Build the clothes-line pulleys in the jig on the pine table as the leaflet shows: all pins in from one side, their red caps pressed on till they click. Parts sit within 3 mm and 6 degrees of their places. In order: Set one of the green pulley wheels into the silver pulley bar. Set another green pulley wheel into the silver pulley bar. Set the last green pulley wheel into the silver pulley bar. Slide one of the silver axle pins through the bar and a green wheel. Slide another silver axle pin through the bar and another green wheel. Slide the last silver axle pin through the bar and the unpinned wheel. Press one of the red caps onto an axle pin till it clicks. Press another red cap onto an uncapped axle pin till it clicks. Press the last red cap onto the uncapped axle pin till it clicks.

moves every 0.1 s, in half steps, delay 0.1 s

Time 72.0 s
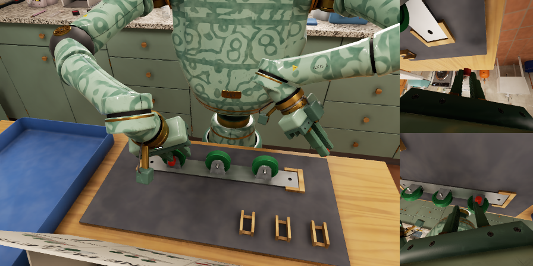C539 R486609370527587542405531495031e427559403 L572612372558572461562492578016e600542370

R539474516470482501468 L478480482522518516500e549506515
R540480518470482501500 L476482480522518516500e545518517
R540482518470480501500 L476482480522518516500e541524516
R540488518470480501500 L474486477523518514500e529528513
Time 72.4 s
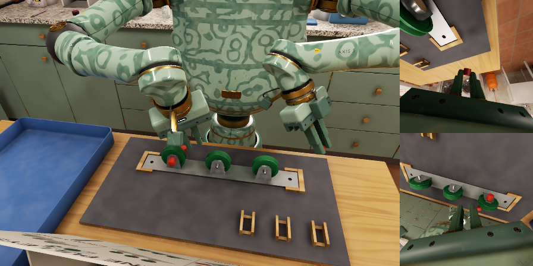C539 R495603373520595523407526474000e426557403 L567607368544584469572487568016e611544373

R542490518470480501500 L472490475523518514500
R542494520470480499500e515514495 L470492477522520516500
R542496520470480499500e517520496 L470494477522520516500
R542500520470480499500 L470498477525520515500
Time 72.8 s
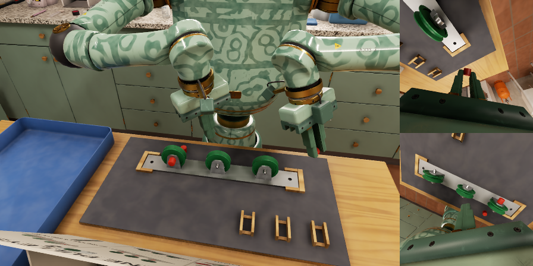C539 R504601377518598503412517455000e428559402 L561604363530593479583485554016e616550376

R542504520470480499500 L468500475525522515500
R544508519468480499500 L464504476525522515500
R545510517468480499500 L464506476525520515500
R543516516470478497500 L466508479525520515500
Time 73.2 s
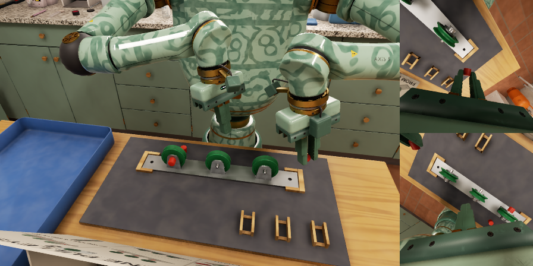C539 R513602381519597482421505439000e433563401 L554605357518598495592485537016e614555376

R541518514470478497500 L466512481527522513500
R541520512470480497500 L465516484527522511500
R539522508470482495500e520554518 L467518489525522511500
R538524506471482493500 L468520495525522511500
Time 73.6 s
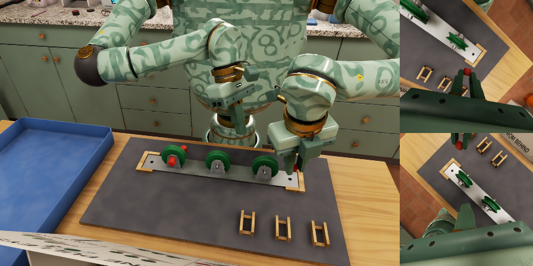C539 R523606384525590464431491428000e439571401 L547607352509599514597488519016e607560374

R536526502471482493500 L468522497527522511500
R533528495473482493500 L472526503527520509500
R531530491473482493500 L473528509527520509500
R528532485471484493500 L476528516527520509500
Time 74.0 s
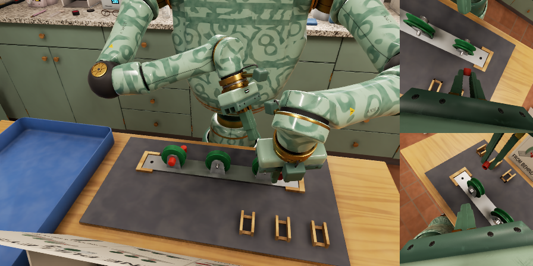C539 R531612384535579450441478423000e441582407 L540613352506594533600494501016e597565373

R524530480471486493500 L478530522527520509500
R518526480477486494500 L484526522523518506500
R512520483482488494500 L488520519518512504500
R505510488488494497500 L495512512510506503500
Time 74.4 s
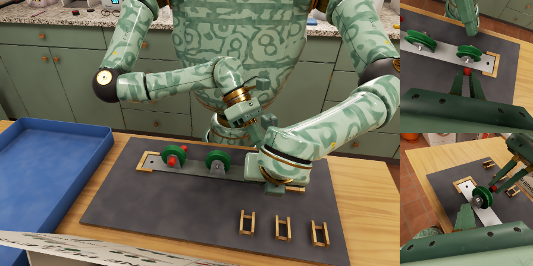C539 R537618380545566440448465422000e441587411 L535619356506586551599502485016e587569374

R500504496
L502498502500500500500
hold
hold
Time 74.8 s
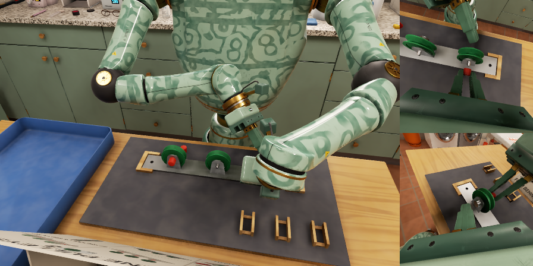C539 R538619378547563438450461423000e440588411 L534621357507583555598504482016e585570374

hold
R499498494 L500498502
R497498488 L499498506
R497498486502500498500 L501498508
R497498488 L503498510498500500500
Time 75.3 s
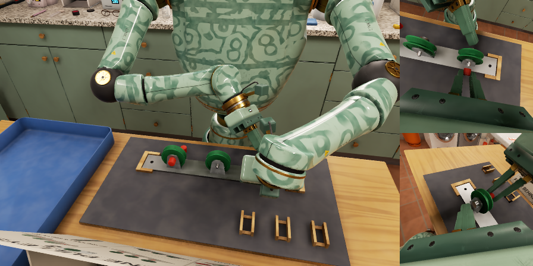C539 R537619377547563438450462423000e439587411 L534621358507583555598504482016e585570374

R499498492 L503498512
R499500494 L503498514
R499500494 L502498516
R497500492 L503500514
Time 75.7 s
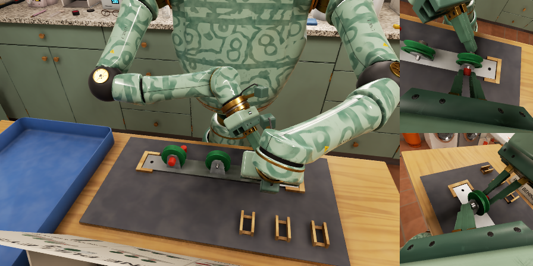C539 R537619375548563439450463422000e439586410 L535620360507584554598503482016e588570374

R495500487 L503500514
R496500483 L502502518504502500500
R495500485 L502502516
R497500490 L501502512
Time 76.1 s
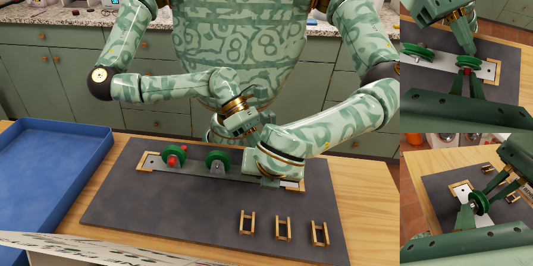C539 R537619375549563440450464421000e438585410 L535620361507585552598503482016e590570374

R496500496 L499502508
R498498500 L500502504
R498500500 L500502502
hold
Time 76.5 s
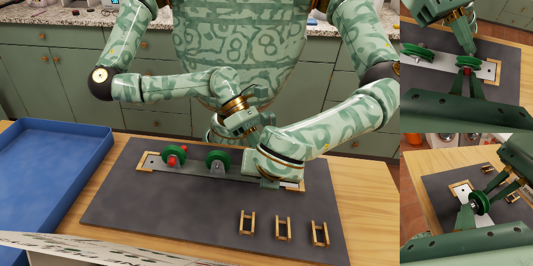C539 R537619375548563439450463422000e438586410 L535620361507584554598504482016e589570374

hold
L500500502500500500516
hold
hold
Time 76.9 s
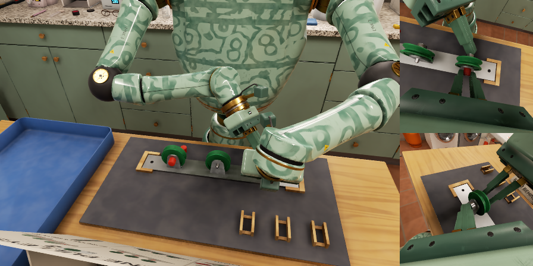C539 R537619375548563439450463422000e439586411 L535620361507584554598504482027e589570374

hold
R501498506 L499496494
R502498516e502502500 L498490484
R495492528504498496500e486496503 L496486478
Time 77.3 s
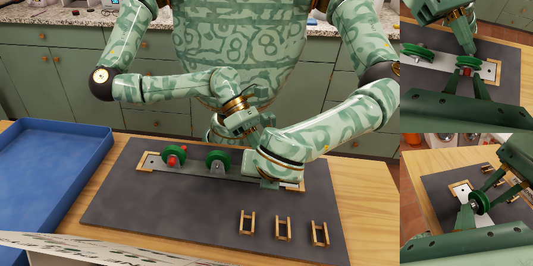C539 R537619375548563439450463422000e439586411 L535620361507584554598504482032e588570374

R478478536511492489500 L496486478
R454468536518488486500 L496490483
R430464533524488482500 L497494494
R415466530524488480534 L500498500
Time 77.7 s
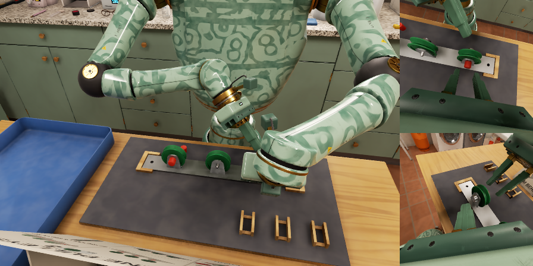C539 R532615382555564446451472417000e430583413 L534618356507583555598504482032e585567373

R405472529522490482500
R399480524520494486500
R396488520517500490500
R396502518513506491500
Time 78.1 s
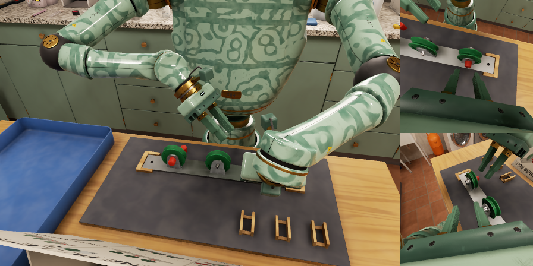C539 R512609388566564461455492411034e406568426 L534617356507584554598504482032e585567373

R398516520509510495500
R410528517504514498500
R432536513502516500500
R457530508500512502500
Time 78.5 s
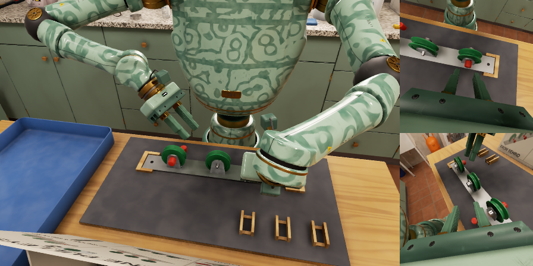C539 R490612392566564460449500414034e392559446 L534617356507584554598504482032e585567373

R481514504
hold
hold
hold
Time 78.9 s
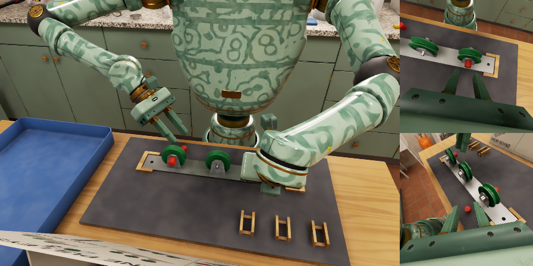C539 R484616393563564457444500417034e391559452 L534618356507584554598504482032e585567373

R506510499500500500492
R511524495e508514483
R513532495
R511532495
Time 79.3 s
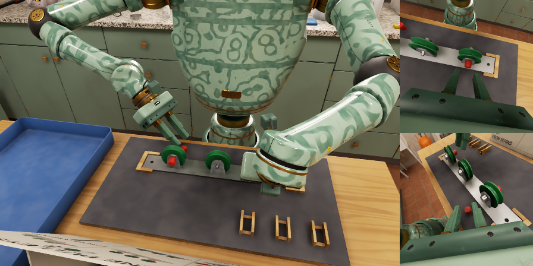C539 R486620392563564457444499417026e392561450 L534618356507584554598504482032e585567373

R508524497
R504514498
R502506500
R500502500
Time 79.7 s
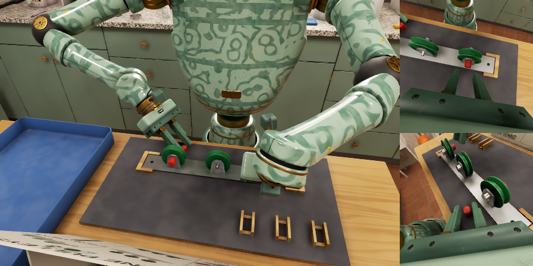C539 R487625392563564457444500417026e393565448 L534617356507584554598504482032e585567373

R500500500
R500498500500500500474
hold
hold
hold
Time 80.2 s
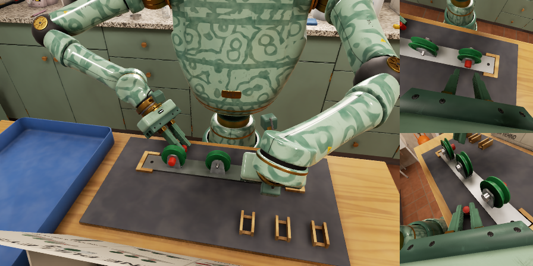C539 R487625391563564457444500417016e393565448 L534618356507584554598504482032e585567373

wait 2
R500486500
R502470500502500500500 L500496500498500500500
R502460496510502501500 L500486502494500501500
R503456490522502502500 L498476504492500501500
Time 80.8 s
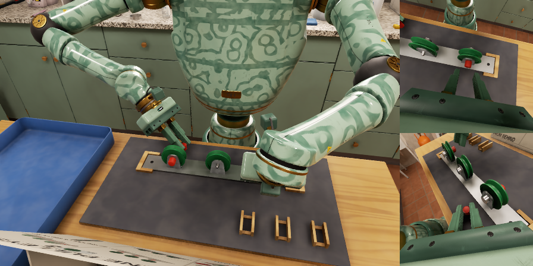C539 R488622391563565457444500417016e393563448 L534617356507584554598503482032e585567373

R505456488530500503500 L497468506490500503500
R507458487536500504500 L497464508488498503500
R510462485538502506500 L497464510486500503500
R510466483538502506500 L495466512486500503500e518492500
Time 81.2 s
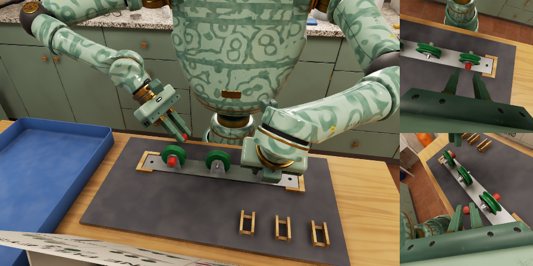C539 R488612389561574471443516420016e394554439 L533611357505588547598503482032e590564372

R508470481538502506500 L493470513486500503500
R508472479538502506500 L494476516486500503500
R510474479538502506500 L492478517486498503500
R510478479537502508500 L492480519486498503468
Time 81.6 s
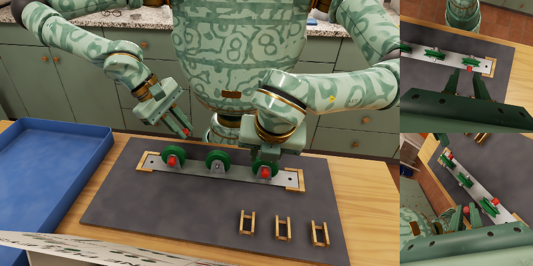C539 R490606385557582493440535428016e399546427 L532605360504593536598503481032e594562372

R510482477537502508500 L492484521484500502500
R511486475537502508500 L490488523484500502500
R511490473535504510500 L489492525483500504500
R511494471535504510500 L487496527483500504500
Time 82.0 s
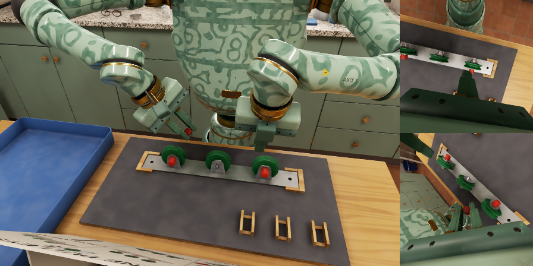C539 R492602380552584516437551441016e408541415 L530601364502597524598503482000e596561372

R513498471535504510500 L487502529481500504500
R515502469535506512500 L485506531481500504500
R515506467535508512500e569520453 L483510532480498504500
R517512468533508513500e568540463 L481514534478498504500
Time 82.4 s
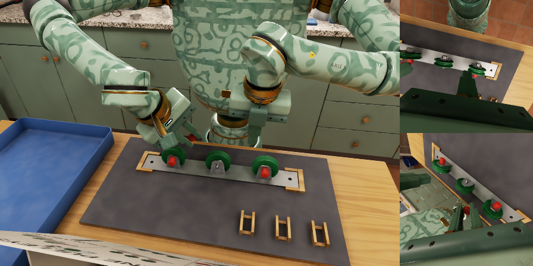C539 R495601373547580537431559459016e422540404 L527601370499600510598503482000e597563373

R517520468533510513500e574562467 L476522538474500503500
R521526468531514515500e579580476 L474528538471500505500
R523536472529518515500e580578484 L470536535469498505500
R524544476527522515500e581564490 L469542533467498507500
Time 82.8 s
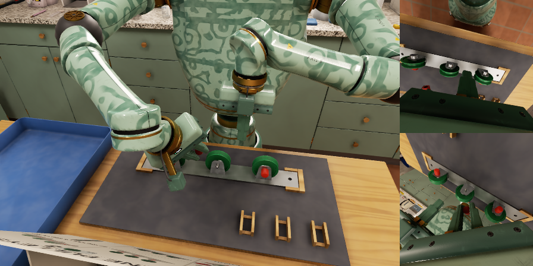C539 R499605365542573554422560480016e438553396 L522606378496599490598502482000e593568374

R527550489523524514500e564554498 L465548525465500507500
R528550501517526514500e540546506 L464546515463500506500e460550522
R523542508513524511500e515542512 L467536507469500507500e468546523
R519532512509520507500e499536514 L476526500475500506500
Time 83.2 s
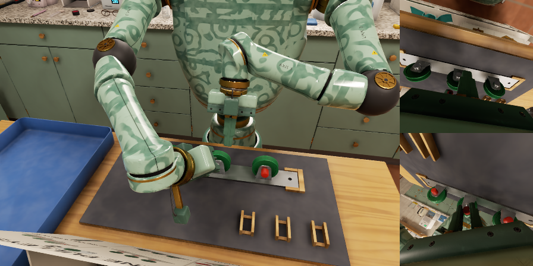C539 R504615362545567559415553505016e453565395 L514617383492593464598502483000e585577377

R511518507504512502500 L488516497486500503500
hold
R500500502 L500500502
R500500502
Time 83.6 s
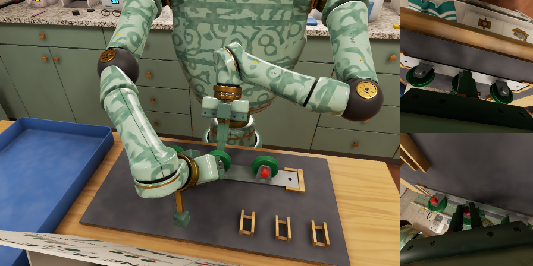C539 R507620363549566557415550515016e452570397 L511620382490588454598502482000e582581380

hold
hold
R502500504 L499500494
R501500508 L497500488
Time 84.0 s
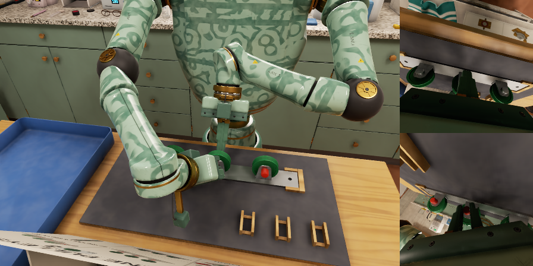C539 R507620363549566557415550515016e452570397 L511620382490588454598502482000e582582380

R501500510e493514507 L497498486
R503500512e493516509 L499498488498500500500
R503498514e489512507 L499498492
R503498514 L499500494
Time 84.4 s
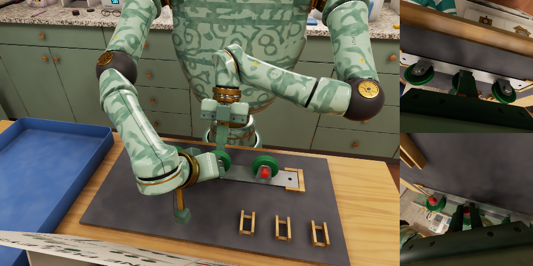C539 R507620365549566557415550515016e450572399 L510620379490588453598502482000e582581380

R503498514 L499498494
R503500514 L499498490
R503500514 L499498486
R504500517 L498498484
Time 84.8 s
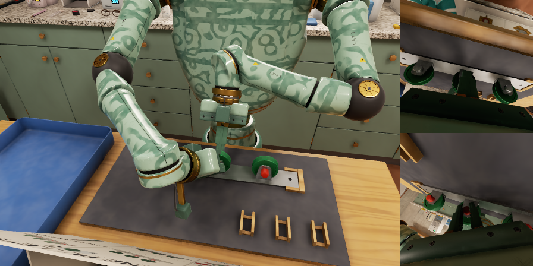C539 R507620367549567556415550515016e447574400 L510620379490588454598502482000e582581380

L498496484
R505500513 L499496486
R503500508 L501496492
R502500502 L502496498
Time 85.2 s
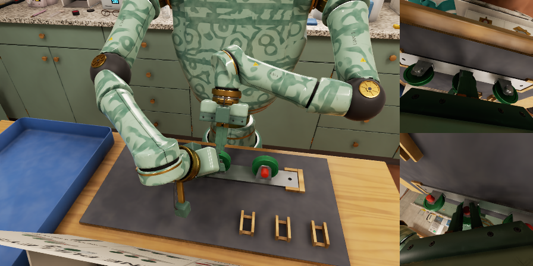C539 R507620367549568555415550515016e446574400 L510621379490589455598502482000e582581380

hold
R502500502
hold
hold
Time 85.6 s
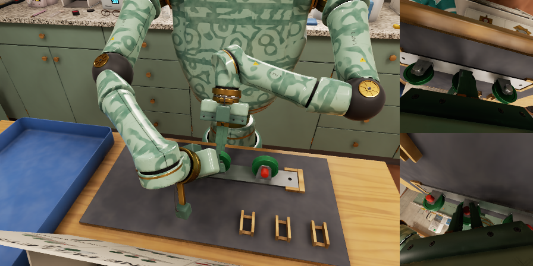C539 R508620367549567556415550515016e448574400 L510620379490588454598502482000e582581380

hold
R502500502500500500516
hold
hold
hold
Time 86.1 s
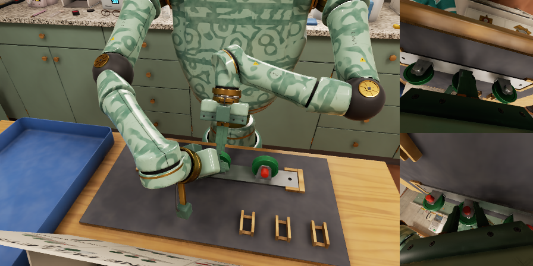C539 R508620368549567556415550515032e448574400 L510620379490588453598502482000e582581380

R495496493 L501500506
R490488481 L504498517
R484472476498500502500 L512484525502500498500
R478448480493500505500 L523458526506500499500
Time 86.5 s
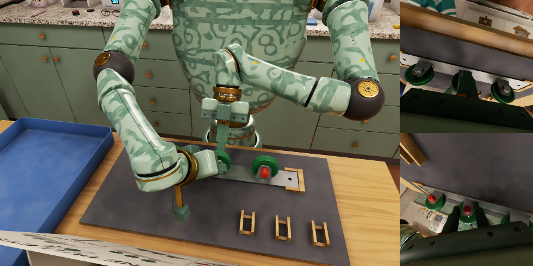C539 R506618365549567556415550515032e449573399 L511620381490588453598502483000e582581380

R470430495489500509500 L534434521508500497500
R464422515489500511500 L543416512510500497500
R461420528487500513518 L552410507512500497540
R460426540487500513500 L560412506515498495540e545410474
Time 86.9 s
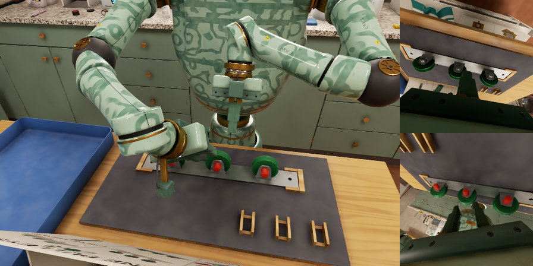C539 R499603365544575550411545511033e440564399 L519604385490591459598502482000e585568373

R462442542487500513500 L560434506515498495540e549436489
R468464535487498513500 L554470505513500495516e552472501
R480480524491498509500 L538494504511500495500
R493494511498500504500 L518500502
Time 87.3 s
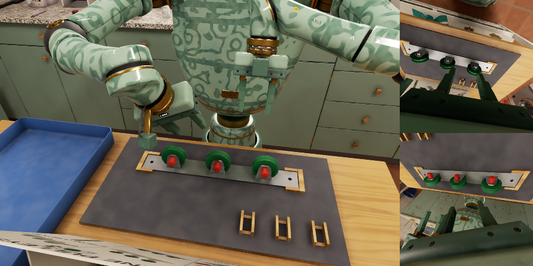C539 R492592373536584541407537506050e425557403 L530593386493594467598502482050e596555371

R498498502500500502500
hold
R500500502
hold
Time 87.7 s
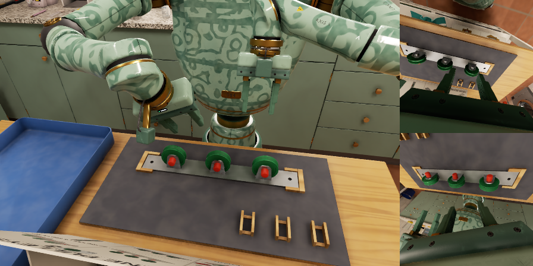C539 R491592374535585541407535506050e423556404 L532594386494595469598501483050e598555371

hold
hold
hold
hold
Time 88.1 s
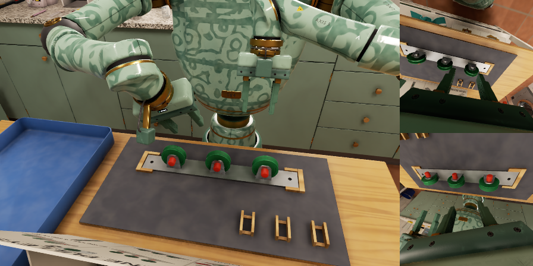C539 R491592374535585541407535506050e423556404 L532594386494595469599501483050e598555371

hold
hold
hold
hold
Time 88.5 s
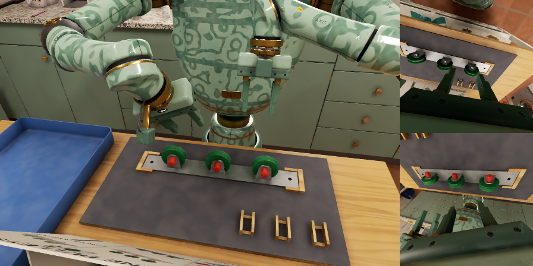C539 R491592374535585541407535506050e423556404 L532594386494595469599501483050e598555371

done
